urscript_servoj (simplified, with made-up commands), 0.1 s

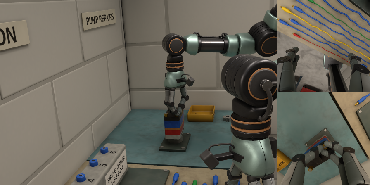R joints 13 23 83 22 -97 -32, 484 -391 142, 0 0 -100, 87 49 0, 0, tips 0 -9 144, 12 9 145, -12 -1 143. L joints 24 0 77 0 -101 90, 545 237 163, 0 0 -100, 0 -100 0, 126, tips 0 75 145, 12 -74 147, -12 -74 147. Torso joints 897. Base. Camera 789 687 521, -15 -95 -26, -98 18 -8
right: servoj([0.2310, 0.4027, 1.4523, 0.3926, -1.6930, -0.5573])
right: rq_move(255)
right: set_thumb([0.000, -0.009, 0.144])
right: set_index([0.012, 0.009, 0.145])
right: set_middle([-0.012, -0.001, 0.143])
left: servoj([0.4199, -0.0011, 1.3455, -0.0025, -1.7655, 1.5708])
left: rq_move(0)
left: set_thumb([0.000, 0.075, 0.145])
left: set_index([0.012, -0.074, 0.147])
left: set_middle([-0.012, -0.074, 0.147])
set_torso([0.897])
set_base([0.000, 0.000, 0.0000])

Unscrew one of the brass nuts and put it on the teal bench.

right: servoj([0.2345, 0.3943, 1.4448, 0.3822, -1.6886, -1.0563])
right: set_thumb([0.000, -0.002, 0.141])
right: set_index([0.012, 0.006, 0.144])
right: set_middle([-0.012, 0.001, 0.144])
left: servoj([0.4211, -0.0004, 1.3436, -0.0015, -1.7651, 1.5707])
set_base([0.000, 0.000, 0.0006])
